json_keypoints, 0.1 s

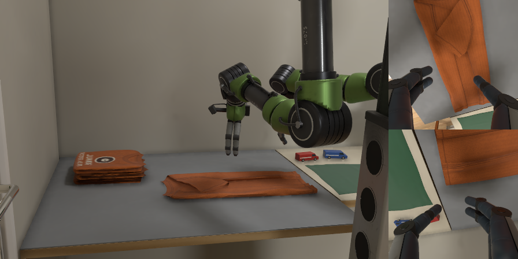R 562 94 935, 23 4 -97, -7 100 3, 43, tips 0 -31 146, 12 30 147, -12 30 147. L 399 322 954, 5 1 -100, 97 -23 5, 77, tips 0 47 146, 12 -47 147, -12 -46 147. Base. Camera -813 463 1307, 97 -1 -24, -1 -100 2
{"right": {"points": [534.1, 88.9, 1051.4, 564.0, 62.3, 933.9, 559.4, 125.5, 935.5], "thumb": [0.0, -30.5, 145.7], "index": [11.5, 30.0, 147.0], "middle": [-11.5, 29.8, 147.0]}, "left": {"points": [392.5, 321.1, 1074.0, 445.8, 310.8, 956.5, 351.6, 333.0, 951.8], "thumb": [0.0, 47.5, 145.9], "index": [11.5, -46.7, 146.6], "middle": [-11.5, -46.3, 146.7]}, "base": [0.0, 0.0, 0.000]}

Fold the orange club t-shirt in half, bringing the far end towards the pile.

{"right": {"points": [534.8, 87.5, 1044.4, 563.2, 62.7, 926.4, 570.5, 123.5, 931.4], "thumb": [0.0, -29.2, 145.3], "index": [11.5, 28.5, 146.6], "middle": [-11.5, 28.3, 146.6]}, "left": {"points": [390.5, 308.8, 1069.0, 438.9, 298.5, 951.6, 356.9, 321.6, 946.8], "thumb": [0.0, 39.5, 144.9], "index": [11.5, -39.7, 146.6], "middle": [-11.5, -40.3, 146.7]}, "base": [-0.1, 0.0, 0.000]}
